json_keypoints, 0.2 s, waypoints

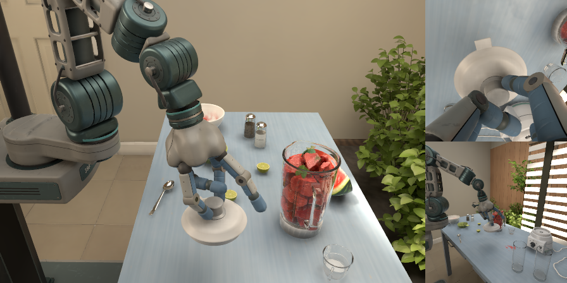R 490 -239 180, 27 -15 -95, 86 -41 30, 46, tips 0 28 121, 24 0 161, 0 93 158, -25 0 161. Camera 496 -753 610, -1 86 -51, 100 1 0
{"arm": {"points": [458.4, -221.2, 294.7, 462.0, -225.9, 170.4, 518.7, -252.7, 190.5], "thumb": [0.0, 28.3, 120.7], "index": [24.4, 0.0, 160.7], "middle": [0.0, 93.2, 157.6], "ring": [-24.6, 0.0, 160.7]}}

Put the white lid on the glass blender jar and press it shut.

{"arm": {"points": [478.1, -209.4, 342.0, 481.2, -213.7, 217.6, 539.0, -240.6, 237.9], "thumb": [0.0, 28.1, 121.2], "index": [12.9, 0.0, 156.3], "middle": [0.0, 93.1, 157.6], "ring": [-13.0, 0.0, 156.4]}}
